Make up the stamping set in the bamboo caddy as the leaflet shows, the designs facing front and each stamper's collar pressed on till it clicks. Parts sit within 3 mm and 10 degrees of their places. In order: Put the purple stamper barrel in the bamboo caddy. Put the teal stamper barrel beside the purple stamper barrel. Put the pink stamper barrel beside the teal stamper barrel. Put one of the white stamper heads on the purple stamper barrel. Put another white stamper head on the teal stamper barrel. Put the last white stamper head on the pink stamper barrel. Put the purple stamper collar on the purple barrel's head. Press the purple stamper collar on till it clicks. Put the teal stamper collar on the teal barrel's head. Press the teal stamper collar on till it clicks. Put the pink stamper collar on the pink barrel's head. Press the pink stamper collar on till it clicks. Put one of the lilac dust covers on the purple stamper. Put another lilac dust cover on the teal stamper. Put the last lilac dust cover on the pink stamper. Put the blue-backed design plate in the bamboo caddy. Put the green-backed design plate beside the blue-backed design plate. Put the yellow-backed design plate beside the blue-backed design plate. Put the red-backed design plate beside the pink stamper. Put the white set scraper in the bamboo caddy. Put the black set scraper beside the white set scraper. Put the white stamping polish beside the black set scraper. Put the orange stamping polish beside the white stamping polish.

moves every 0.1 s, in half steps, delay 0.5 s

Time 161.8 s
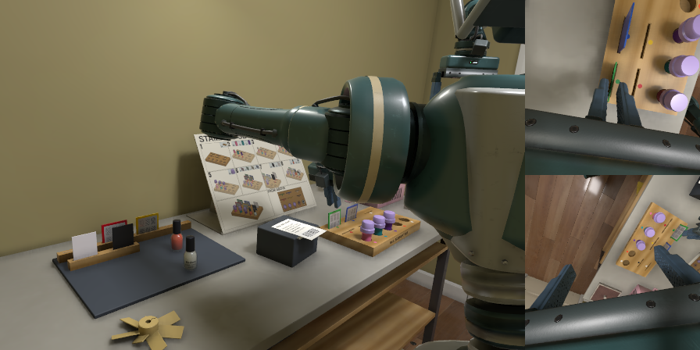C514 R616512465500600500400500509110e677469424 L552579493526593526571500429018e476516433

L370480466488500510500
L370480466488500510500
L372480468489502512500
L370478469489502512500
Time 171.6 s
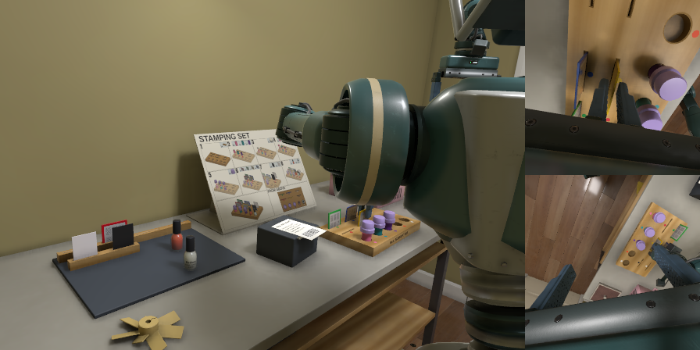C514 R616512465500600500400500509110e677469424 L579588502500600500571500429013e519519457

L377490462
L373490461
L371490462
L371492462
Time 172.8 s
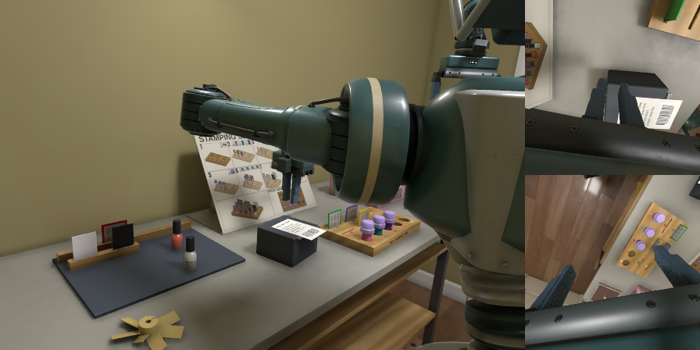C514 R616512465500600500400500509110e677469424 L515576482500600500570500429018e467514420

L373504461
L373504461
L373504461
L371504462501502501500
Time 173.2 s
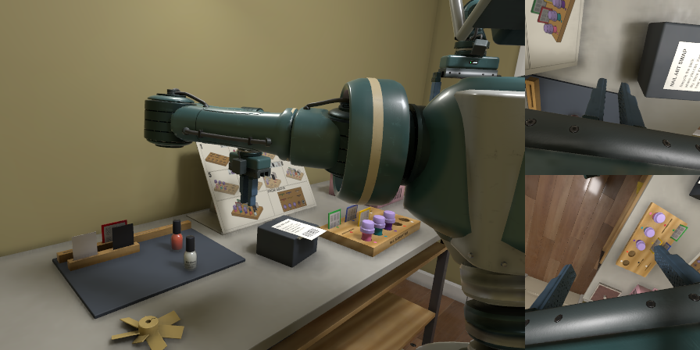C514 R616512465500600500400500509110e677469424 L487576473500600500570500429018e458517400

L371504462
L373504461e501506490
L376504460e502506504
L377506462
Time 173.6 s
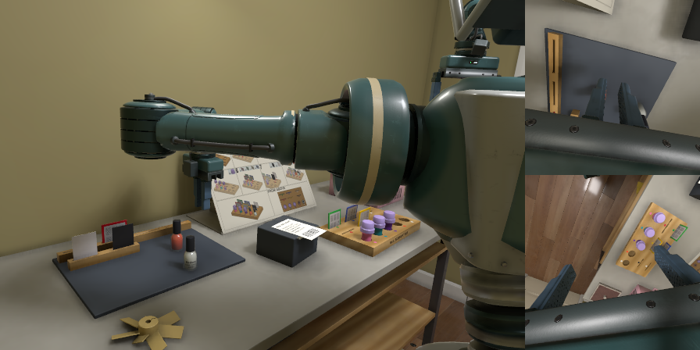C514 R616512465500600500400500509110e677469424 L458577464500600500569499428018e456518387

L384508466499502501500
L411512475
L439514484
L469510493
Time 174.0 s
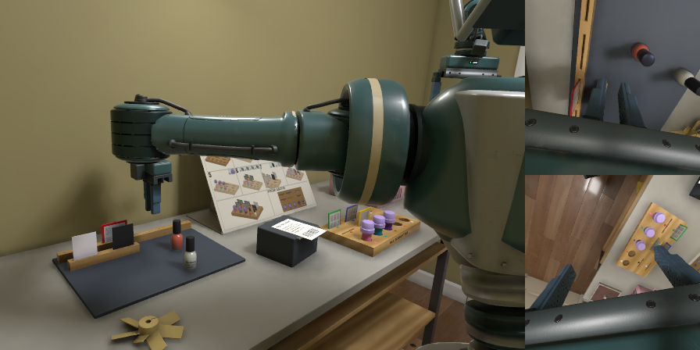C514 R616512465500600500400500509110e677469424 L430578455501600500569500428018e456519384

L490504499
L499500501
hold
hold
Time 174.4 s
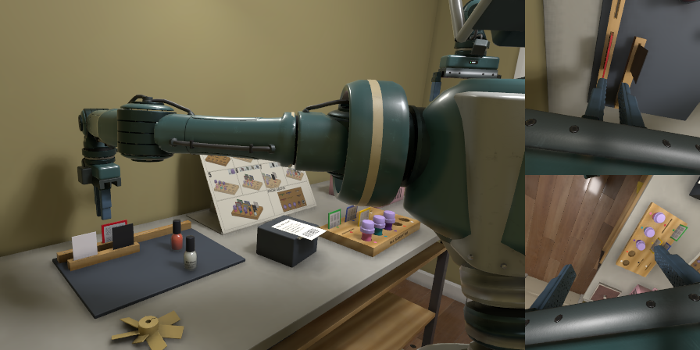C514 R616512465500600500400500509110e677469424 L407580447501600500568499427018e457519392

hold
B502499500
B503497500
B504496500
B505495500
B507495500
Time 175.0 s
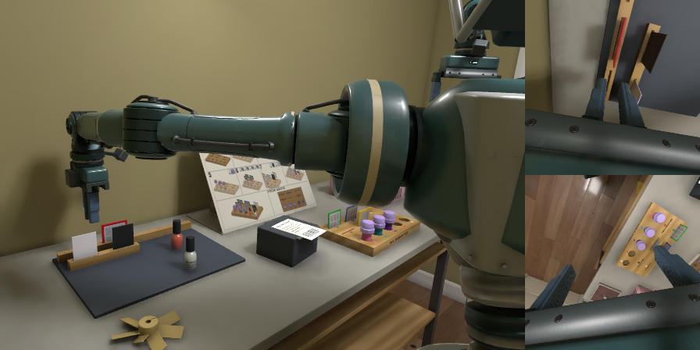C514 R616512465500600500400500509110e677469424 L405581447500600500568500427018e457519393

B507495500
B507494500
B508493500
B508494500
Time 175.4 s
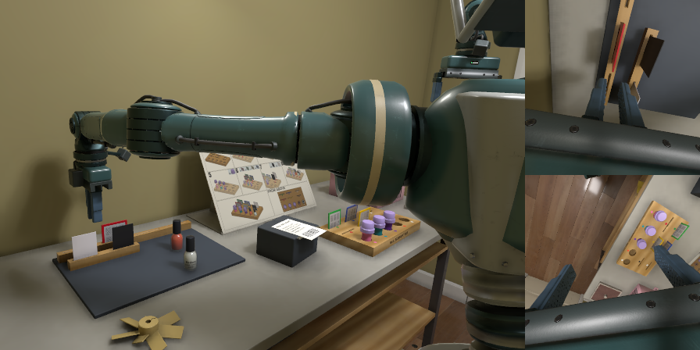C514 R618512466500600500400500509110e679469425 L407581448500600500568500427018e458519394

B507494500
B507494500
B506495500
B505496500
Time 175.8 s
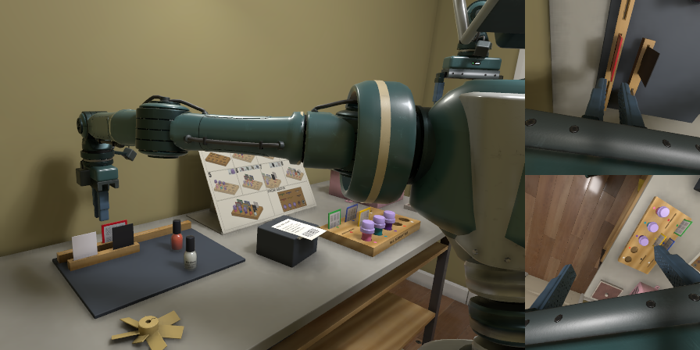C514 R621512469500600500400500509110e682469428 L409581451500600500568500427018e461519397

B504496500
B504497500
hold
hold
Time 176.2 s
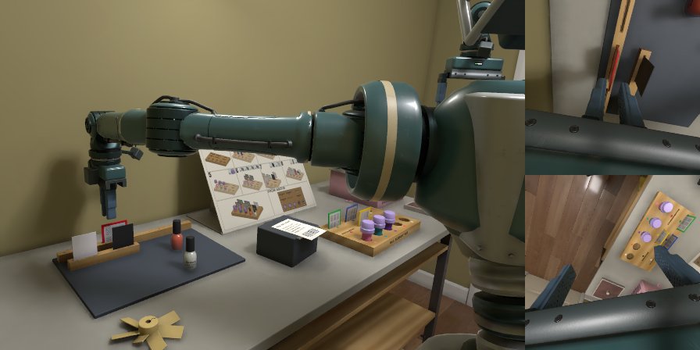C514 R624512472500600500400500509110e685469431 L412581454500600500568500427018e464519400

hold
hold
hold
L500520500
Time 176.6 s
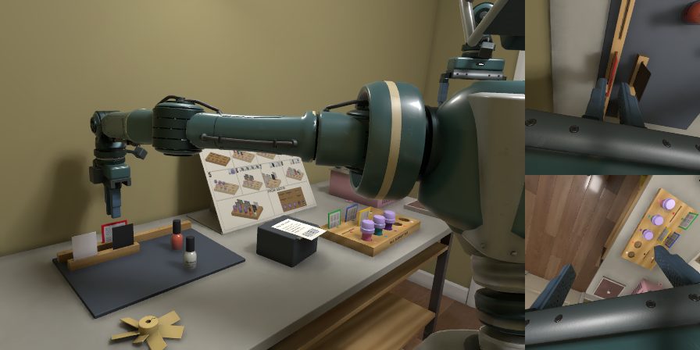C514 R625512474500600500400500509110e686469433 L414581456500600500568500427018e466519402

L500542500
L499548501
L500542503
L501526501
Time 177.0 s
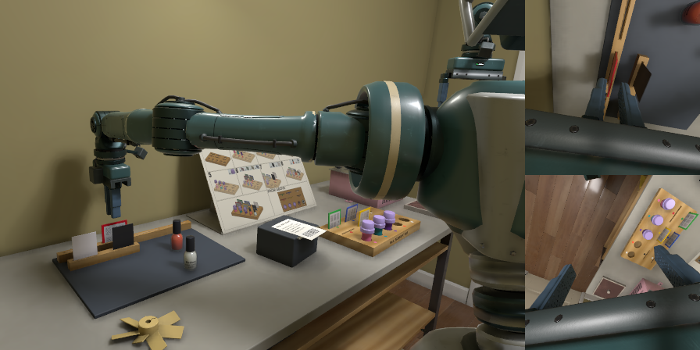C514 R625512474500600500400500509110e686469432 L414581456500600500568500427018e465519402

L500510500501500501482
hold
hold
hold
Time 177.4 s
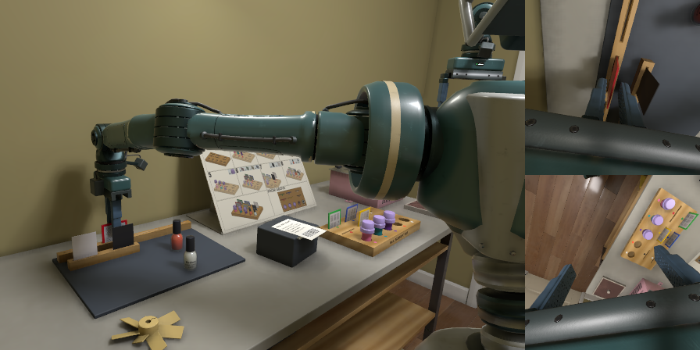C514 R625512474500600500400500509110e686469432 L414590456500600499568500427018e466520404

hold
hold
L500496500
L500476500
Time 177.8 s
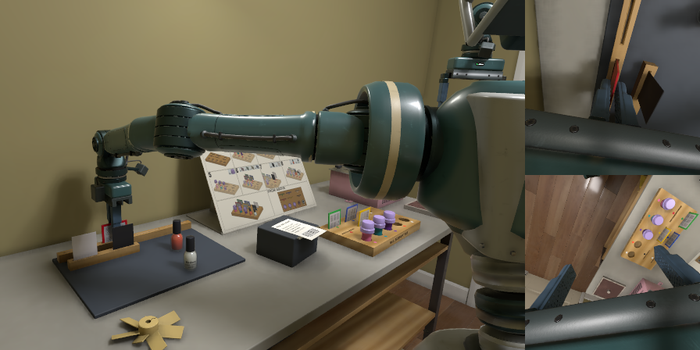C514 R625512474500600500400500509110e686469432 L414592456499600500568500427002e466520404

L504454501
L519450506
L534458513
L563468523
L592474531
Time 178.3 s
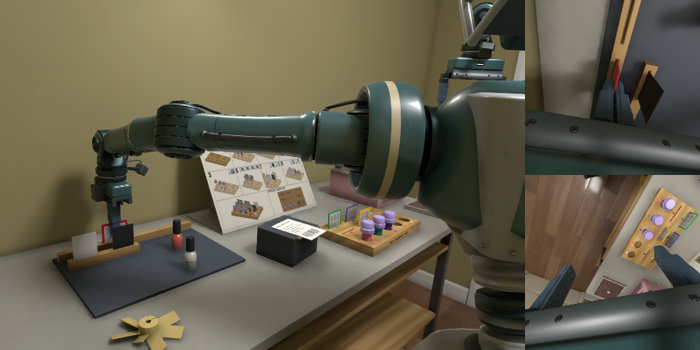C514 R625512474500600500400500509110e686469432 L414591456499600500568500427001e466520403

L609476536
L617476538
L623476538500498497500
L624476537
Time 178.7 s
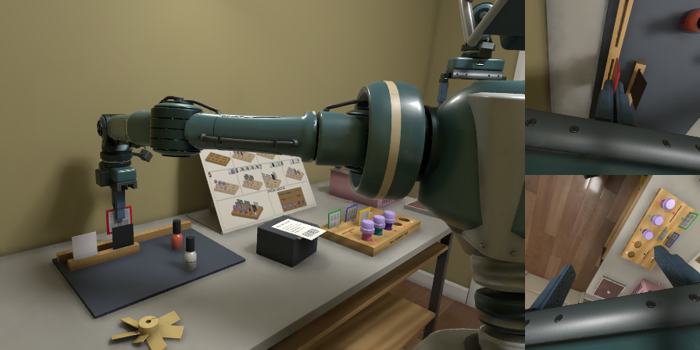C514 R625512474500600500400500509110e686469433 L419581458499600500568501427001e465519397

L624478534
L626478532
L628482532
L626486530499498499500
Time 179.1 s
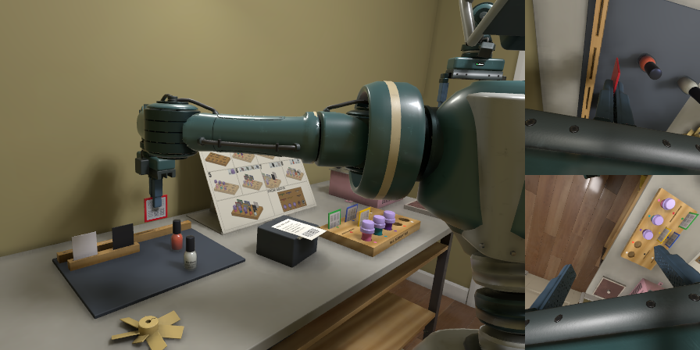C514 R625512474500600500400500509110e686469433 L444575466499600500568501427001e465518394

L628488527
Re500500500 L628490524e513492562
L628490524501498499500
L627488522
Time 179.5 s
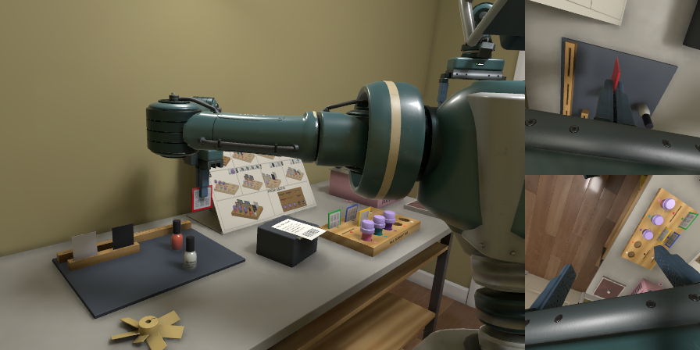C514 R625512474500600500400500509110e686469432 L471570474499600500569501428001e465518400

L628494518
L629498517
L628504515499498499500e548488583
L628510513
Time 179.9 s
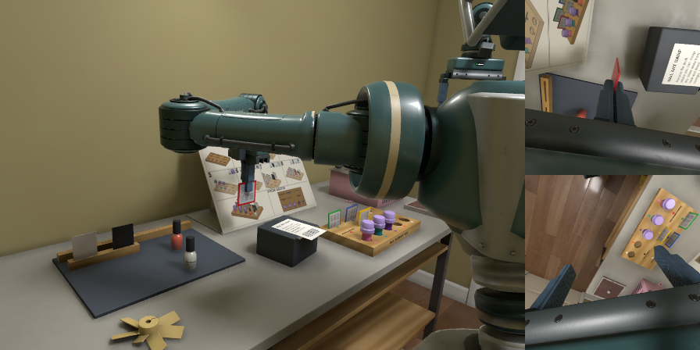C514 R625512474500600500400500509110e686469432 L500568479499600500570500428001e468517414

L625522513
L618538509
L598554506
L578564504
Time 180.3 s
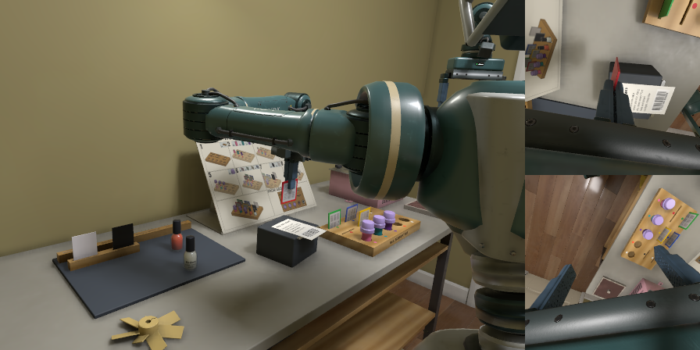C514 R625512474500600500400500509110e686469432 L528567484499600500570500429001e477515432

L551560504
L526550502
L507528501501500499500
L500510500
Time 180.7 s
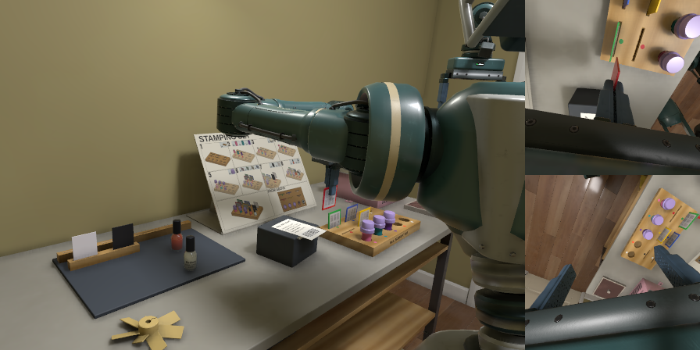C514 R625512474500600500400500509110e686470432 L555573486499600500571500429001e492517449

hold
hold
hold
L500502500
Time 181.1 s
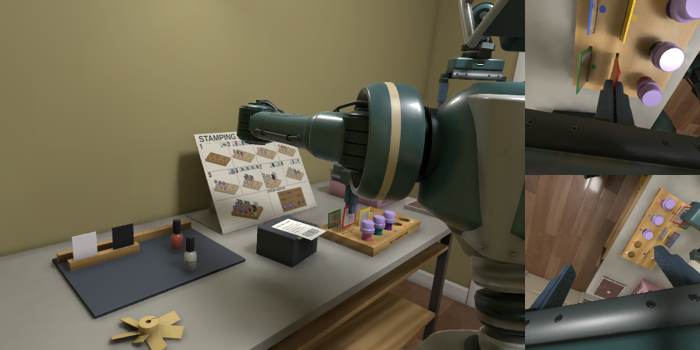C514 R625512474500600500400500509110e686470432 L565585486499600500571500429001e498522453

L499506499
L499508499
L500510500
L500512500
L500512500
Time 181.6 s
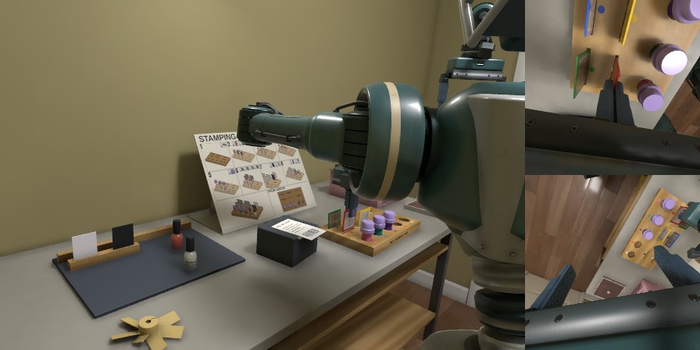C514 R625512474500600500400500509110e686470432 L564586486500600500571500429001e497522453

L500510500
L500512500
L500512500
L500510500
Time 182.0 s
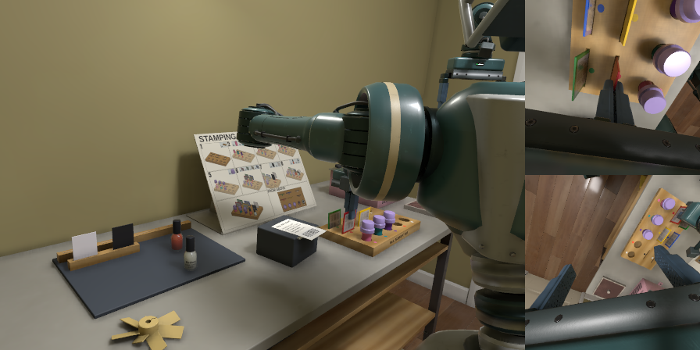C514 R625512474500600500400500509110e686470432 L564588486500600500571500429001e497523453

L500510500
L500510500
L500500500
hold
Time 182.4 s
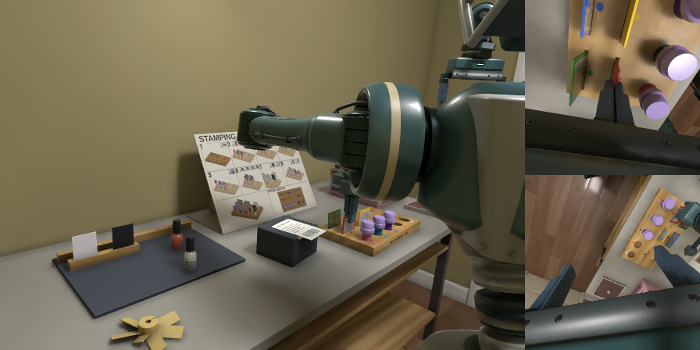C514 R625512474500600500400500509110e686470432 L564590486500600500571500429001e498524453

hold
hold
hold
hold
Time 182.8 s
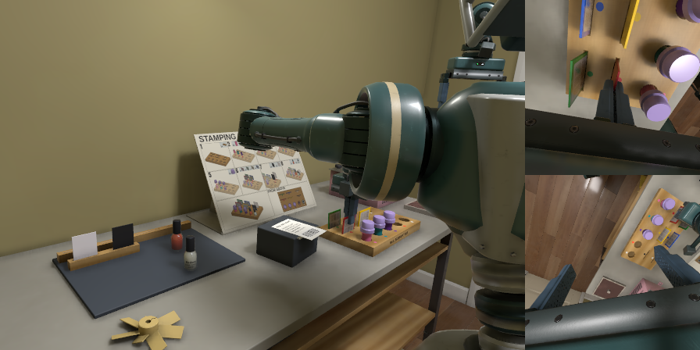C514 R625512474500600500400500509110e686470432 L564591486500600500571500429001e498524453

L500500500500500500512
hold
hold
hold
L500498500
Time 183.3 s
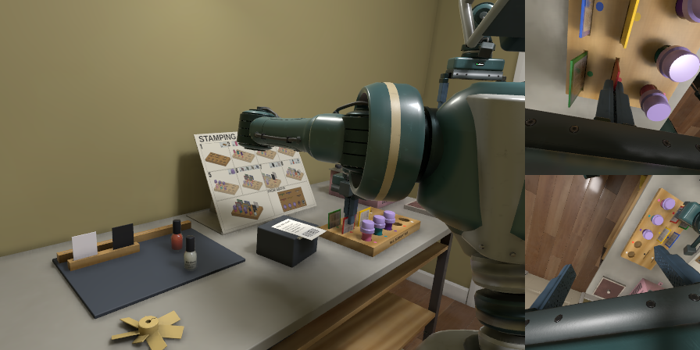C514 R625512474500600500400500509110e686470432 L564591486500600500571500429001e498524453

L499478501
L496454499
L484450493
L469458490500498500504
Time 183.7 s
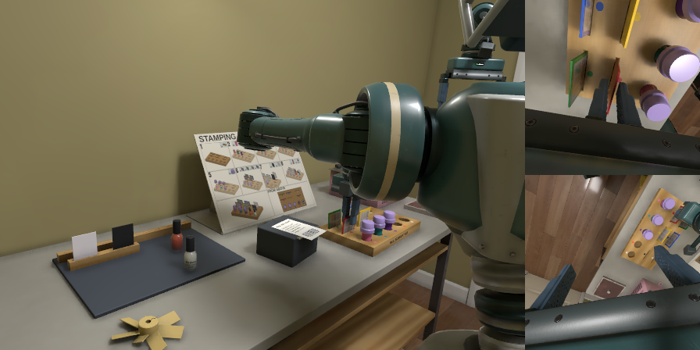C514 R625512474500600500400500509110e686470432 L564591486500600500571500429013e498524453

L440470479
L411480469
L390484463500502500500
L380484459
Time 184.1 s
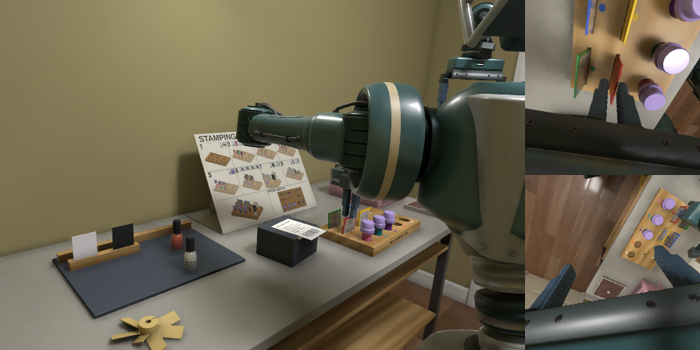C514 R625512474500600500400500509110e686470432 L563583486500600500571500429013e496521452

L375490458
L375496458
L375500458
L375500458
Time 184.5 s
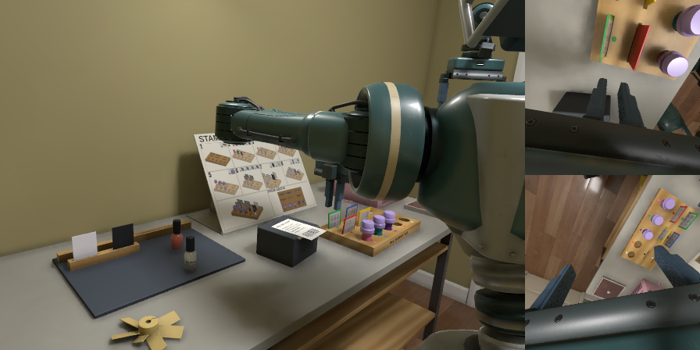C514 R625512474500600500400500509110e686470432 L545578480500600500571500429017e481519438

L373502458499502501500
L377502459
Re499500501 L375502458e494504407
L374504456
